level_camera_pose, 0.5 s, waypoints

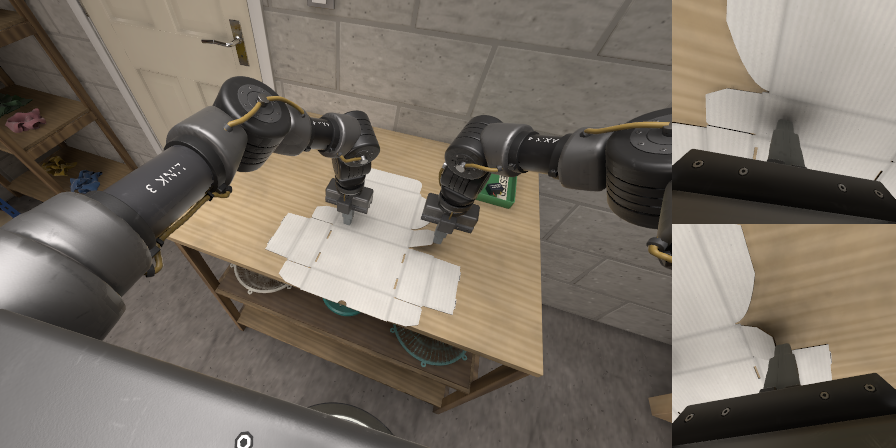R 252 609 429, 1 100 0, 93 -1 -37, 0. L 32 648 517, 0 100 1, 93 0 -37, 0. Base. Head 15 52. Camera 663, 0 79 61, 100 0 0
R563652357501600500593499463000 L508662379500600501593500463000 B500500500 E500500

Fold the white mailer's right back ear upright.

R552651362500600500593500463000 L508664379500600500593500463000 B500500501
